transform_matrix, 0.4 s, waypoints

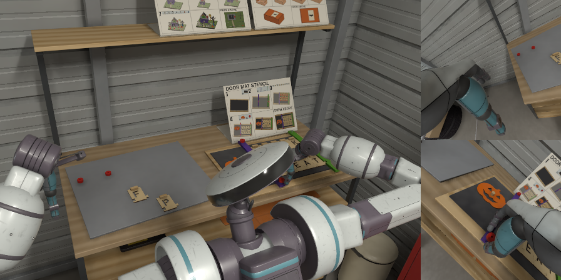R 530 -448 56, -9 -3 -100, 97 23 -9, 31, tips 21 32 153, 30 84 154, 5 83 154. L 455 476 303, 0 1 -100, -97 -26 0, 119, tips 21 14 152, 30 -130 154, 6 -130 154. Base. Camera -449 439 1021, 75 -40 -53, -44 -90 6
right matrix: -0.233 0.969 -0.085 0.530 0.973 0.231 -0.029 -0.448 -0.008 -0.090 -0.996 0.056; gripper: 0.031; thumb: 0.021 0.032 0.153; index: 0.030 0.084 0.154; middle: 0.005 0.083 0.154
left matrix: 0.258 -0.966 0.000 0.455 -0.966 -0.258 0.008 0.476 -0.008 -0.002 -1.000 0.303; gripper: 0.119; thumb: 0.021 0.014 0.152; index: 0.030 -0.130 0.154; middle: 0.006 -0.130 0.154
base: 0.000 0.000 0.000

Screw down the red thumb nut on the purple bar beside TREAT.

right matrix: -0.233 0.969 -0.085 0.522 0.973 0.231 -0.029 -0.475 -0.008 -0.090 -0.996 0.056; middle: 0.005 0.084 0.154
